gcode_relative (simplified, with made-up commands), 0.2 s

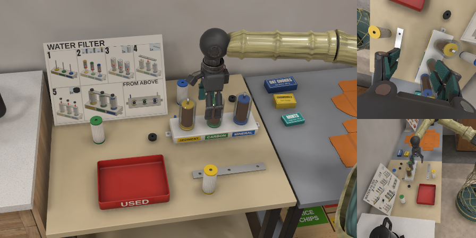R 678 -434 215, -2 1 -100, 75 -66 -2, 83. Camera 135 426 1132, 44 -57 -70, -78 -63 2

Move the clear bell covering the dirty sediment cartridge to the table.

G91 G1 X42.0 Y-8.3 Z-7.2
